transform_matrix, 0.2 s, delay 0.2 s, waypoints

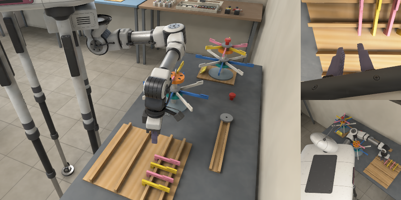R 372 -489 915, 0 1 -100, -41 -91 -1, 28. Base. Camera 206 -1047 1538, 20 77 -61, 97 -26 -1
matrix: 0.911 -0.413 0.002 0.372 -0.413 -0.911 0.006 -0.489 -0.001 -0.007 -1.000 0.915; gripper: 0.028
base: 0.000 0.000 0.000

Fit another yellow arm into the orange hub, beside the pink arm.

matrix: 0.846 -0.533 0.000 0.348 -0.533 -0.846 0.001 -0.546 -0.001 -0.001 -1.000 0.862
